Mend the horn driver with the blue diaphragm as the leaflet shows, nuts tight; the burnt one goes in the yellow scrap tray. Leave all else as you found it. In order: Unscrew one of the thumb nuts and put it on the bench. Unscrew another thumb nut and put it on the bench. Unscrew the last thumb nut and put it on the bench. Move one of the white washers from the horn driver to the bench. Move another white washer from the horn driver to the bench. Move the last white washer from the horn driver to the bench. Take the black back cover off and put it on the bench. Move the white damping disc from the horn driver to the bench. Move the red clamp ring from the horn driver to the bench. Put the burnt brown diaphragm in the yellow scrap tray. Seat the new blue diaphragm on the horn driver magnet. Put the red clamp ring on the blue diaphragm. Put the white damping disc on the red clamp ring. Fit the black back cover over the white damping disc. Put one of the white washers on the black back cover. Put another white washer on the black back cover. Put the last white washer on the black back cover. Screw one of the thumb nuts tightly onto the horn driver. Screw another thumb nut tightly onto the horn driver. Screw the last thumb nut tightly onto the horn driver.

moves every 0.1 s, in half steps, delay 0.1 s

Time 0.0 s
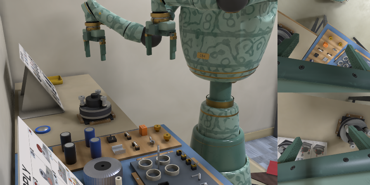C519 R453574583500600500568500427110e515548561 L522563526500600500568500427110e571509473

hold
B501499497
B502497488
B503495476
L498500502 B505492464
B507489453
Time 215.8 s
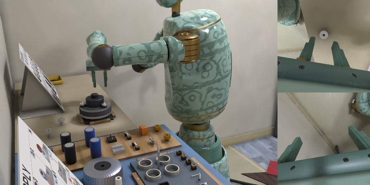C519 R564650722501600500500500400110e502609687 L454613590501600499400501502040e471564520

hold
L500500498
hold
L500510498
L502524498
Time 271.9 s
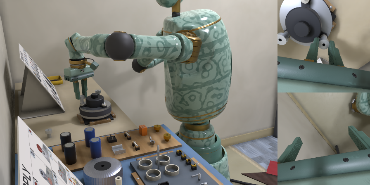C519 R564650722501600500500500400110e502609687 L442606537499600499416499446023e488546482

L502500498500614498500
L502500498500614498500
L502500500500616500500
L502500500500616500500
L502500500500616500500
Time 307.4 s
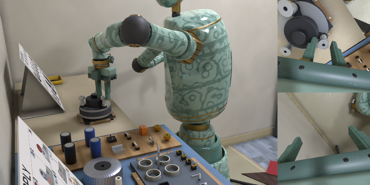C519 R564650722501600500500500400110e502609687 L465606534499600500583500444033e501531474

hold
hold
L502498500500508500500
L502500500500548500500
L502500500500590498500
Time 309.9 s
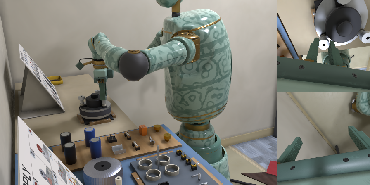C519 R564650722501600500500500400110e502609687 L465606534499600499513501599023e499557470

L502498500500616498500
L502498500500616500500
L502498500500616500500
L502498500500608500500
L502498500500568500500
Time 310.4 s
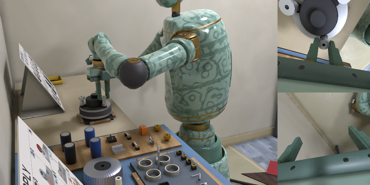C519 R564650722501600500500500400110e502609687 L465606534499600499596501529023e498564471

L502498500500526498500
hold
hold
L502498500500498500510
hold
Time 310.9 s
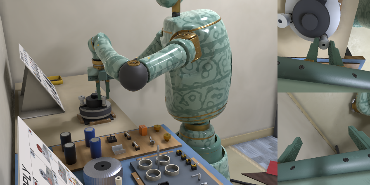C519 R564650722501600500500500400110e502609687 L465606534499600499598501518025e498565471

hold
hold
L500500500500492500500
L500500500500454500500
L500500500500412500500
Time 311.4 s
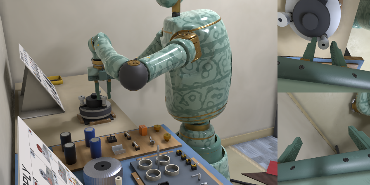C519 R564650722501600500500500400110e502609687 L465606534499600499595501532033e498564471

L502498500500390500500
L502498500500384500500
L500498500500384500500
L500500500500384500500
L502500500500384502500
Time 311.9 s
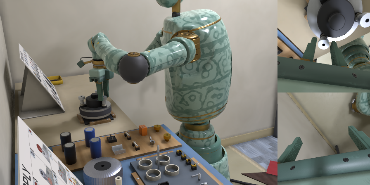C519 R564650722501600500500500400110e502609687 L465606534500600499521501598033e498558471

L502498500500386502500
L500498500500386500500
L500498500500384500500
L500498500500384500500
L502498500500386500500
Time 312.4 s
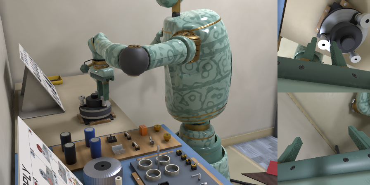C519 R564650722501600500500500400110e502609687 L465606534499600500425500566033e499552470

L502500500500384500500
L502500500498384500500
L500498500498386500500
L500498500500384500500
L500500500500384500500
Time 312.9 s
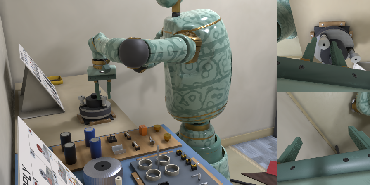C519 R564650722501600500500500400110e502609687 L465606534500600499406499467033e499546471

L502500500500384500500
L502498500500386500500e502468506
L502498500500386500500
L500498500500384500500
L500500500500384500500
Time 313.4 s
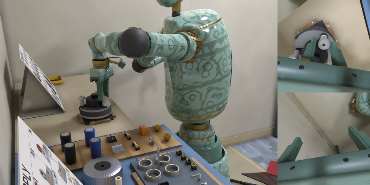C519 R564650722501600500500500400110e503609687 L465606534500600500482500402033e500539472

L500500500500386500500
L502498500498386502500
L502498500498384502500
L500498500500392500500
L500498500502430500500
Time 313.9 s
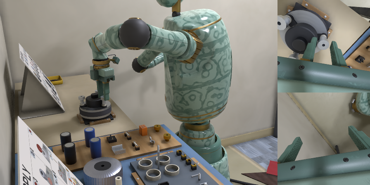C519 R564650722501600500500500400110e502609687 L465606534500600499569500428033e500534474

hold
hold
hold
L500500500498500500467
hold
hold
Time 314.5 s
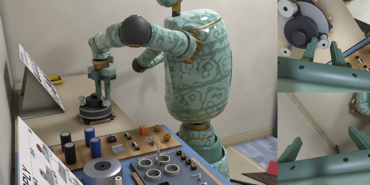C519 R564650722501600500500500400110e502609687 L465606534500600499583500444023e500531474

hold
L502500500500508500500
L502500500502548500500
L502500500502590500500
L500500500500612500500
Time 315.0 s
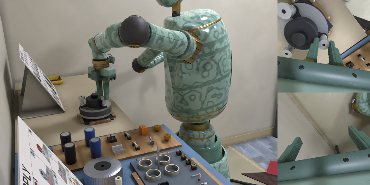C519 R564650722501600500500500400110e503609687 L465606534500600500568500427023e500534473

L500500500500616500500
L500500500500614500500
L500500500500616498500
L502500500500616498500
L502500500500616498500
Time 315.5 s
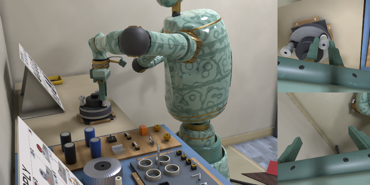C519 R564650722501600500500500400110e502609687 L465606534500600499469499405023e500541472

L500500500502614500500
L500500500502616498500
L500500500500616498500
L502500500500616500500
L502500500500616500500
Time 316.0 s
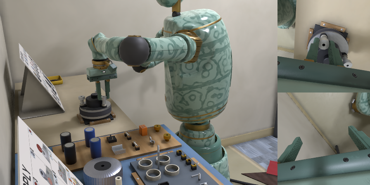C519 R564650722501600500500500400110e503609687 L465606534500600499402499479023e499547471

L502498500500616500500
L502498500500616498500
L502498500500616498500
L502498500500614498500e498516500
L502498500500614498500
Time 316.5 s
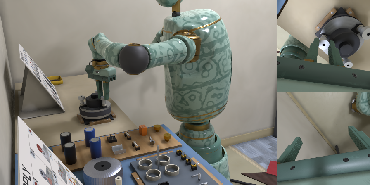C519 R564650722501600500500500400110e502609687 L465606534499600499434500575023e499553470

L502498500500616498500
L502498500500616498500
L502498500500616498500
L502498500500616498500
L502498500500616500500
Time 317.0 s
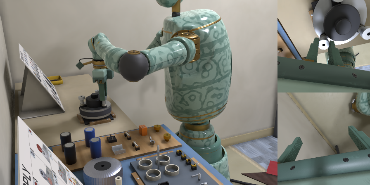C519 R564650722501600500500500400110e502609687 L465606534499600499533501594023e499559471

L502498500500616500500
L502498500500616498500
L502498500500608498500
L502498500500568498500
L502498500502526500500
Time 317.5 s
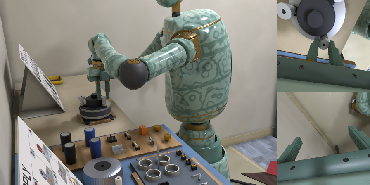C519 R564650722501600500500500400110e502609687 L465606534499600499597501523023e498565471

hold
hold
L502498500500500500510
hold
hold
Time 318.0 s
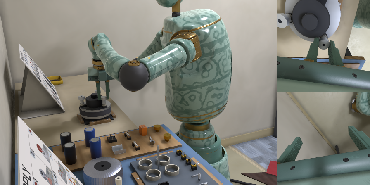C519 R564650722501600500500500400110e502609687 L465606534499600499598501518033e498565471

hold
L500500500500492500500
L500500500500452500500
L500500500500408500500
L500498500500386500500
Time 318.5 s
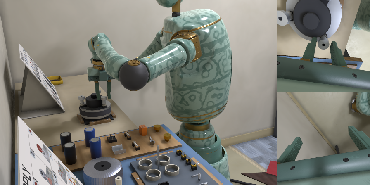C519 R564650722501600500500500400110e502609687 L465606534499600499591501540033e498563471

L502498500500384500500
L502498500500384500500
L502498500500382500500
L500498500500382500500
L500500500500382500500
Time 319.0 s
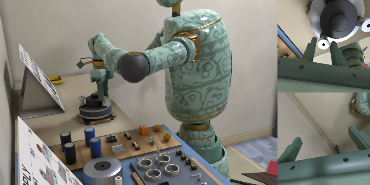C519 R564650722501600500500500400110e502609687 L465606534500600500508500600033e499556470

L500500500500384502500
L500498500498384502500
L502498500498384500500
L500498500500384500500
L500498500500384500500
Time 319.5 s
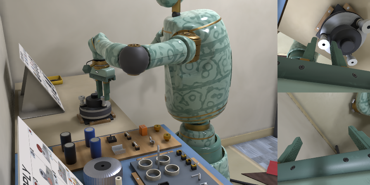C519 R564650722501600500500500400110e502609687 L465606534500600499417500555033e499551470

L502498500500382500500
L502500500500382500500
L500500500500384500500
L500500500500384500500e500470506
L502498500500384500500
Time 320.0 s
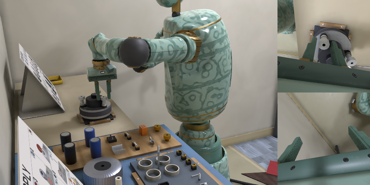C519 R564650722501600500500500400110e502609687 L465606534500600500411500454033e499544471

L502498500500384500500
L502498500500384500500
L500498500498382500500
L500498500500390500500
L500500500500430500500
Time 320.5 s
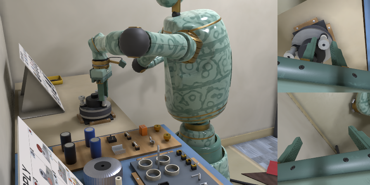C519 R564650722501600500500500400110e502609687 L465606534500600499487499401033e500539472

L502500500500474500500
hold
hold
L500498500500500500467
hold
